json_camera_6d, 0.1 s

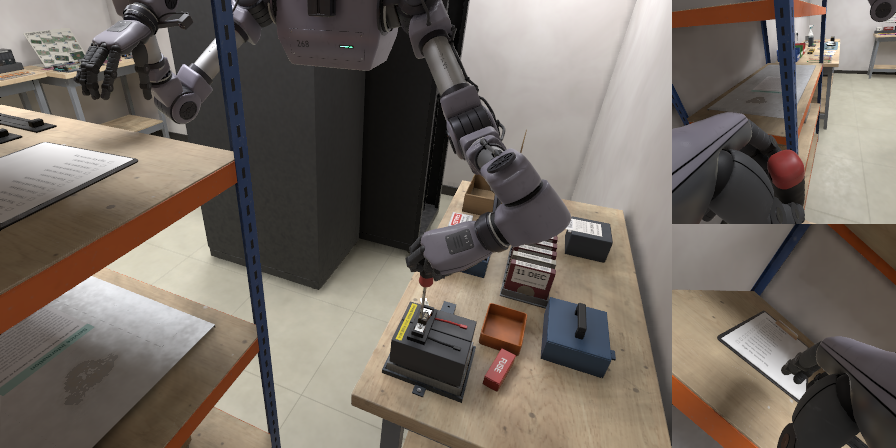R -408 -253 821, -12 95 31, -32 25 -91, 96, tips 15 -12 123, 26 105 124, 5 106 125, -16 106 122, -40 102 103. L 173 69 787, -10 48 87, 99 -6 14, 25, tips 15 -26 124, 22 -66 125, 5 -65 125, -12 -43 56, -28 -40 51. Base. Camera 755, 0 -85 -52
{"right": {"position": [-0.408, -0.253, 0.821], "rotation": [0.939, 0.206, -0.277, -0.325, 0.254, -0.911], "gripper": 0.096, "thumb": [0.015, -0.012, 0.123], "index": [0.026, 0.105, 0.124], "middle": [0.005, 0.106, 0.125], "ring": [-0.016, 0.106, 0.122], "little": [-0.040, 0.102, 0.103]}, "left": {"position": [0.173, 0.069, 0.787], "rotation": [-0.124, -0.877, 0.464, 0.988, -0.063, 0.144], "gripper": 0.025, "thumb": [0.015, -0.026, 0.124], "index": [0.022, -0.066, 0.125], "middle": [0.005, -0.065, 0.125], "ring": [-0.012, -0.043, 0.056], "little": [-0.028, -0.040, 0.051]}, "base": [0.000, 0.000, 0.000]}

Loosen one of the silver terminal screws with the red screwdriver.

{"right": {"position": [-0.408, -0.254, 0.821], "rotation": [0.939, 0.205, -0.277, -0.325, 0.254, -0.911], "gripper": 0.096, "thumb": [0.015, -0.012, 0.123], "index": [0.026, 0.105, 0.124], "middle": [0.005, 0.106, 0.125], "ring": [-0.016, 0.106, 0.122], "little": [-0.040, 0.102, 0.103]}, "left": {"position": [0.172, 0.076, 0.790], "rotation": [-0.124, -0.876, 0.466, 0.988, -0.064, 0.143], "gripper": 0.009, "thumb": [0.020, -0.063, 0.108], "index": [0.020, -0.046, 0.118], "middle": [0.005, -0.047, 0.116], "ring": [-0.012, -0.043, 0.056], "little": [-0.027, -0.040, 0.051]}, "base": [0.000, 0.000, 0.000]}
